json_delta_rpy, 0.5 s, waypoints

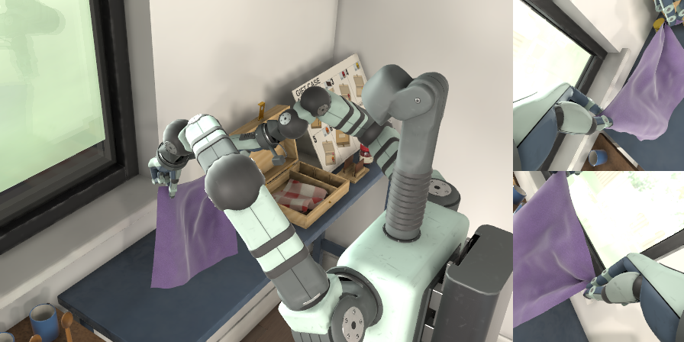R 543 -111 301, 29 11 -95, 85 44 30, 0, tips 12 34 106, 16 41 105, 5 38 53, -8 36 47. L 546 92 343, -4 2 -100, -94 33 5, 0, tips 13 -34 105, 14 -43 106, 5 -38 53, -9 -36 47. Base. Camera -266 903 1119, 49 -69 -54, -80 -60 2

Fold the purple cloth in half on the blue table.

{"right": {"position": {"x": -15.7, "y": -36.4, "z": 0.9}, "rotation": {"roll": 12.7, "pitch": 14.9, "yaw": -2.0}, "thumb": {"thumb_x": 1.9, "thumb_y": 12.7, "thumb_z": -4.0}, "index": {"index_x": -0.1, "index_y": -10.3, "index_z": -4.0}, "middle": {"middle_x": 0.0, "middle_y": 0.0, "middle_z": -0.1}, "ring": {"ring_x": 0.0, "ring_y": -0.2, "ring_z": 0.2}}, "left": {"position": {"x": -19.3, "y": -25.4, "z": -23.8}, "rotation": {"roll": -0.5, "pitch": -1.0, "yaw": -1.4}, "thumb": {"thumb_x": -0.1, "thumb_y": -11.7, "thumb_z": -3.9}, "index": {"index_x": 1.8, "index_y": 10.9, "index_z": -4.0}, "middle": {"middle_x": 0.0, "middle_y": 0.3, "middle_z": 0.1}}, "base": {"forward": 0.0, "left": -0.1, "turn_left": 0.0}}
